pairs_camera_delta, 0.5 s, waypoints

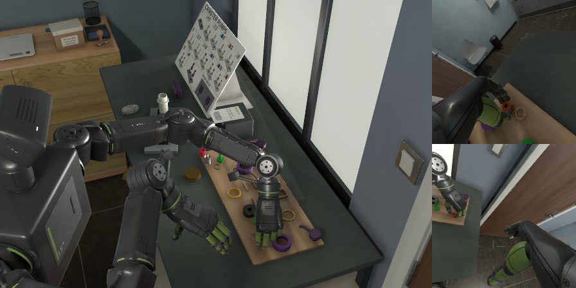R -34 217 1132, 0 76 65, 99 10 -11, 96, tips 15 -12 123, 21 106 124, 4 106 125, -13 107 122, -28 104 102. L 131 276 1441, -1 75 66, 3 -66 75, 19, tips 15 -28 125, 24 -61 126, 6 -63 125, -10 -40 66, -22 -39 59. Base. Camera 1183, 0 -76 -65

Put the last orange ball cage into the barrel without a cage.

R: rotation rx=+0.0 ry=+0.0 rz=+0.0 | L: position x=-39 y=-74 z=+14 rotation rx=+0.1 ry=-0.2 rz=-2.5 grip=-17 thumb thumb_x=+1 thumb_y=-8 thumb_z=-2 index index_x=-1 index_y=+4 index_z=-1 middle middle_x=+0 middle_y=+4 middle_z=-1 ring ring_x=+0 ring_y=+0 ring_z=-5 little little_x=+1 little_y=-1 little_z=-4 | base forward=+0 left=+0 turn_left=+0.0
